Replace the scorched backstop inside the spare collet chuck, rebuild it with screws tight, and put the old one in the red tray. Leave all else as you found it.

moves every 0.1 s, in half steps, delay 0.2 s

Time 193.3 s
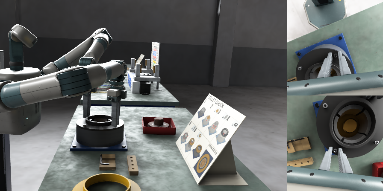C512 R473609576499600500512500599021e444546497 L433609607500600500499500600021e436509685

R499500501500530500500 L497498500500530500500e511514506
R499500499499590499500 L499498501500590500500
R499500499499626499500e491472502 L499498499500626500500e542556521
R499500499499640499500 L499498499499640499500
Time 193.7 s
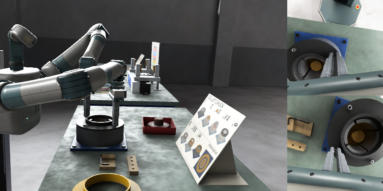C512 R473609576499600500476500597011e444548497 L433609608500600500464500593011e432505684

R499500499500644500500 L500498497497644500500e543564520
R499500499500644500500 L500498497499646501500
R499500499500644500500e491468505 L500498497499646501500
R499500499500644500500 L499498496500646500500
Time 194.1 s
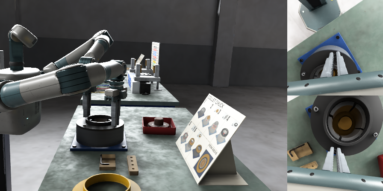C512 R473609577500600500551500586011e443543497 L433609608500600500539500592011e439514687

R499500499500644500500 L499498496497646500500e532560508
R499500499500644500500 L499498496497646500500
R497500497500646500500e488462514 L499498496499646501500
R497500497500648500500 L499498496499648501500
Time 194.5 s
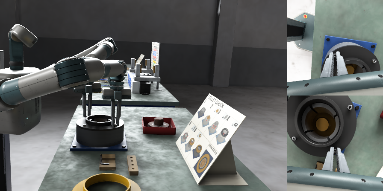C512 R473609577500600500598500518011e441538498 L433609608500600501595500531011e445524689

R497500497500650500500 L497498494499652501500e527558502
R497500497500650500500 L496498496499652501500
R497500497499652501500e485456519 L496498496499652501500
R497500497499652501500 L496498496499652501500
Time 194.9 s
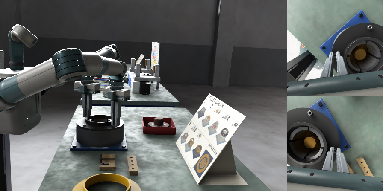C512 R473609577500600501577500436011e438531499 L433609608500600501585501447011e450534689

R497500497499652501500 L496498496499654501500e521558499
R497500497499650499500 L496498496499654501500
R496500498499650499500e479450533 L496498496499654501500
R496500498499652499500 L496498498499652501500
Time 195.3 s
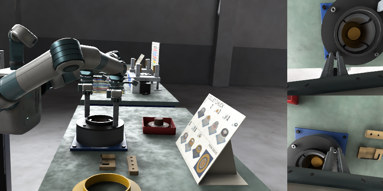C512 R473609577500600501498501400011e435523502 L433609608500600501512501401011e454543689

R496500498499652501500 L496498498499652501500e516556496
R496500498499652501500 L496498498499652501500
R497500500499650501500 L496498498499654501500
R497500500499650501500e474446557 L496498498500652500500e513554491
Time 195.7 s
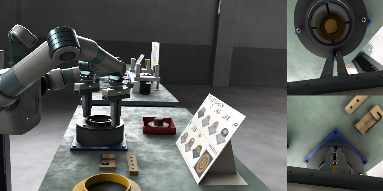C512 R473609576501600500421501439011e431514507 L433609607501600500430501429011e457552687

R499500499500624500500 L497498500500626500500
R499500499499578499500 L497498500500578500500
hold
hold
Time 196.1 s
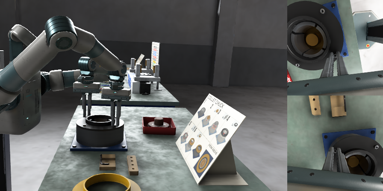C512 R473609576500600500402500521011e426505515 L433610607501600500400501508011e459560685

hold
hold
R499500499500450500510 L499498499501452501510
R499500499500402500500 L499498499501402501500
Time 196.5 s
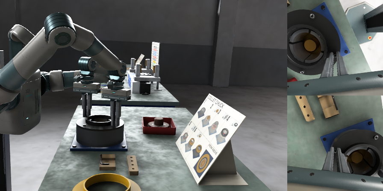C512 R473609576500600500407500536011e425503517 L433610607501600499403501523011e459561685

R499498499500364500500 L499498499500366500500e488456514
R499496499500354500500 L499500499500356500500
R499496501500354500500 L497498500499354499500
R499498501500354500500 L497498500499352499500e485452514
